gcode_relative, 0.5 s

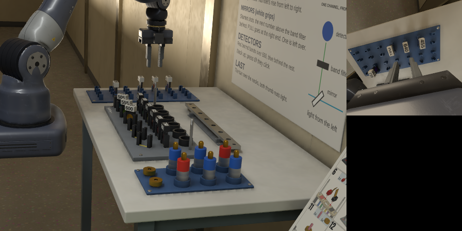R 508 296 118, 0 0 -100, 100 6 0, 31. Base. Camera 37 -1519 505, 28 91 -29, 96 -27 6

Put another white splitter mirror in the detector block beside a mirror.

G91 G1 X10.5 Y22.5 Z-30.8 A-0.4 B0.2 C-2.2 S30.9
